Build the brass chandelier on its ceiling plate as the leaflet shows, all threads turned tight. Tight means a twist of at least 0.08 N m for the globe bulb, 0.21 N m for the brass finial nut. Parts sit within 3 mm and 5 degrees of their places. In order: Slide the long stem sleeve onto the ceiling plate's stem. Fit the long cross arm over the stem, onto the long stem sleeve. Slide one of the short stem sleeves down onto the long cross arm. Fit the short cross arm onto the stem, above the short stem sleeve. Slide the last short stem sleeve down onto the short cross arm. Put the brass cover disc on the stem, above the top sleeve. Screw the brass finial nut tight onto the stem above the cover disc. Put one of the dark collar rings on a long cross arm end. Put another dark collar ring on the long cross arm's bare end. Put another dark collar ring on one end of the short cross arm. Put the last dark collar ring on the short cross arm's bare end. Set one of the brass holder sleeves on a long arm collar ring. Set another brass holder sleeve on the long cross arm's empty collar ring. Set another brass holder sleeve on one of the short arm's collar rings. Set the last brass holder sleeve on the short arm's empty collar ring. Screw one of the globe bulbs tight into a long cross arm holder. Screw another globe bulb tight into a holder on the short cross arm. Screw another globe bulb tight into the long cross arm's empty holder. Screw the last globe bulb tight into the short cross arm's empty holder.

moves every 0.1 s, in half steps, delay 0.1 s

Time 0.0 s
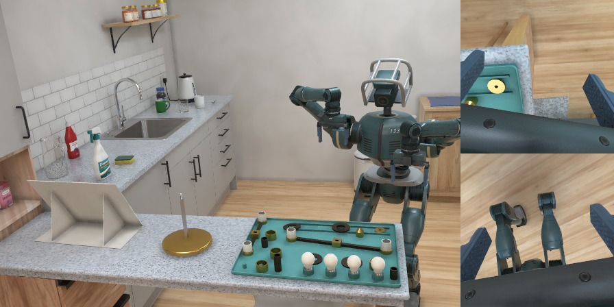C519 R600668758501600499415501553110e573626827 L659692683500600499585499447110e727648711

hold
R500496500 L500496500
R500488500e500488500 L500488500e500488500
R500476500e500474500 L500474500e500474500
R500464500e500462500 L500462500e500462500
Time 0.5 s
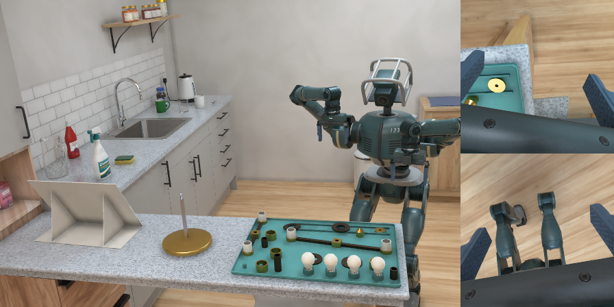C519 R600665758501600499415501553110e573624827 L659689683500600499585499447110e727645711

R500454500e500458500 L500454500e500458500
R500446500e502454499 L500448500e498454501
R500448500e502454499 L500450500e498454501
R500454500e500456500 L500454500e500454500
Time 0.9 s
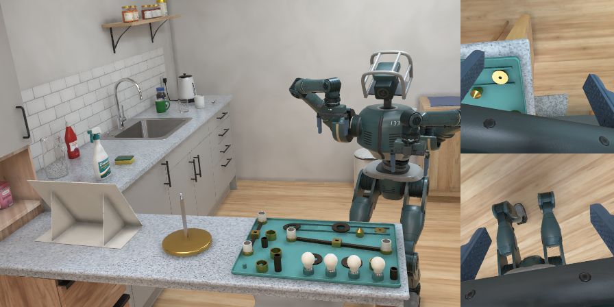C519 R600654758501600499415501553110e573614827 L659679683501600499585499447110e727636711

R500458500e500456500 L500458500e500456500
R500458500e500456500 L500458500e500456500
R500458500e500456500 L500456500e500456500
R500456500e500456500 L500456500e500456500
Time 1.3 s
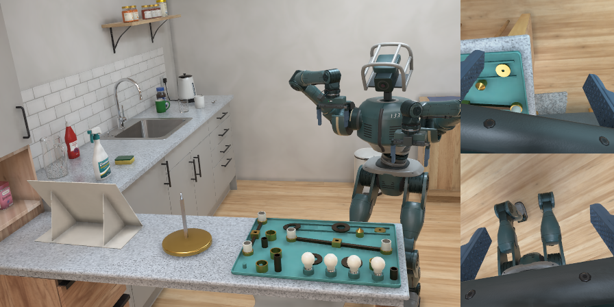C519 R600645758501600499415501553110e573605827 L659669683501600499585499447110e727626712

R500458500e500458500 L500458500e500458500
R500458500e500458500 L500458500e500458500
R500456500e500458500 L500456500e500458500
R500456500e500458500 L500456500e500458500
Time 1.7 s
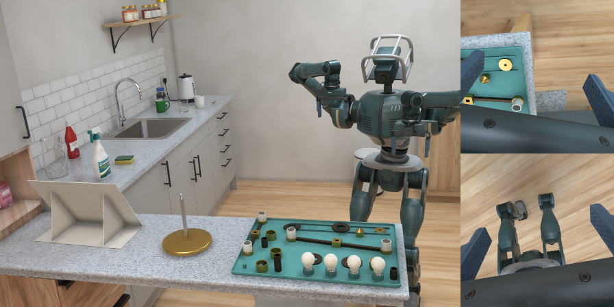C519 R600636758501600499415501553110e573596827 L659660683500600499585499447110e727617712

R500460500e500458500 L500460500e500458500
R500460500e500458500 L500460500e500458500
R500462500e498458501 L500462500e500460500
R500468500e498460501 L500468500e502462499
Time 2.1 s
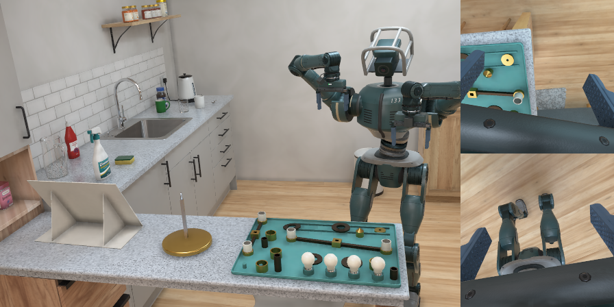C519 R600627758501600499415501553110e573587827 L659652683500600499585499447110e727608712

R500480500e496470501 L500480500e502472499
R500490500
hold
hold
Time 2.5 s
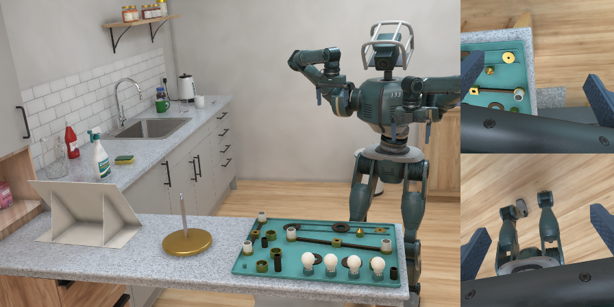C519 R600625758501600499415501553110e573583827 L659649683500600499585499447110e727605711

L500496500
hold
R500500500
B504498499
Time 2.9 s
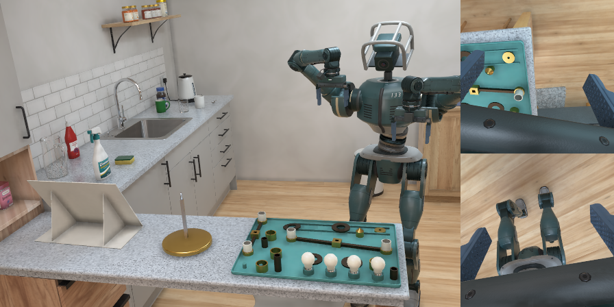C519 R600625758501600499415501553110e573583827 L659649683500600499585499447110e727605711

B511495497
B518491495
B525487493
B532484491
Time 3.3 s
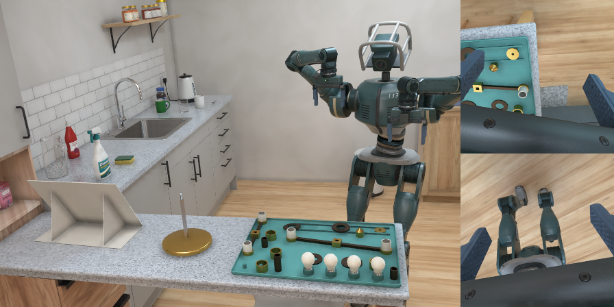C519 R593625755500600499416501554110e567583825 L651649680500600499584499446110e719605707

B539481490
B544478488
B549475487
B554473485
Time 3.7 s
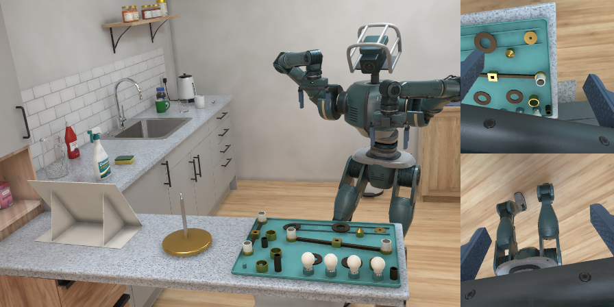C519 R573625748501600499418501557110e550584818 L628649671500600499582499443110e698605695

B558471484
B561469483
B563468483
B564467483
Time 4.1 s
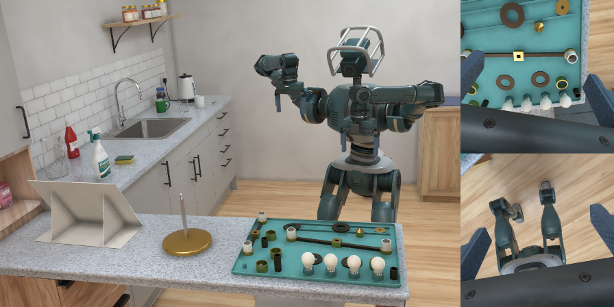C519 R545625739501600499421501561110e525584810 L596649659500600499579499439110e667605680

B565466482
B565466482
B564467482
B563469483
